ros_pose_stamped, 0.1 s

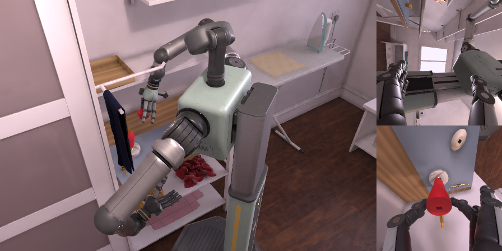R 502 -150 990, 25 30 -92, -73 68 2, 39, tips 0 -30 144, 23 86 142, 0 27 146, -23 78 145. L 195 139 865, -32 -90 30, 19 25 95, 126, tips 0 76 145, 23 -74 147, 0 -74 147, -23 -74 147. Base. Camera -319 948 2004, 35 -69 -63, -90 -44 -2
right_pose: {position: {x: 0.5022, y: -0.1500, z: 0.9895}, orientation: {x: -0.391, y: 0.898, z: 0.090, w: 0.179}}
right_gripper: {position: 0.0394}
right_thumb: {thumb_x: 0.0000, thumb_y: -0.0298, thumb_z: 0.1444}
right_index: {index_x: 0.0230, index_y: 0.0858, index_z: 0.1419}
right_middle: {middle_x: 0.0000, middle_y: 0.0273, middle_z: 0.1459}
right_ring: {ring_x: -0.0230, ring_y: 0.0775, ring_z: 0.1455}
left_pose: {position: {x: 0.1952, y: 0.1392, z: 0.8652}, orientation: {x: 0.585, y: -0.076, z: -0.174, w: 0.788}}
left_gripper: {position: 0.1261}
left_thumb: {thumb_x: 0.0000, thumb_y: 0.0757, thumb_z: 0.1449}
left_index: {index_x: 0.0230, index_y: -0.0741, index_z: 0.1465}
left_middle: {middle_x: 0.0000, middle_y: -0.0741, middle_z: 0.1465}
left_ring: {ring_x: -0.0230, ring_y: -0.0741, ring_z: 0.1465}
base: {forward: 0.0000, left: 0.0000, turn_left: 0.000}

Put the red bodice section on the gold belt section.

right_pose: {position: {x: 0.5156, y: -0.1325, z: 1.0122}, orientation: {x: -0.486, y: 0.850, z: 0.112, w: 0.168}}
right_gripper: {position: 0.0248}
right_thumb: {thumb_x: 0.0000, thumb_y: -0.0138, thumb_z: 0.1400}
right_index: {index_x: 0.0230, index_y: 0.0857, index_z: 0.1420}
right_middle: {middle_x: 0.0000, middle_y: 0.0033, middle_z: 0.1380}
left_pose: {position: {x: 0.1952, y: 0.1394, z: 0.8650}, orientation: {x: 0.585, y: -0.076, z: -0.173, w: 0.788}}
left_thumb: {thumb_x: 0.0000, thumb_y: 0.0758, thumb_z: 0.1449}
base: {forward: 0.0001, left: 0.0000, turn_left: 0.000}
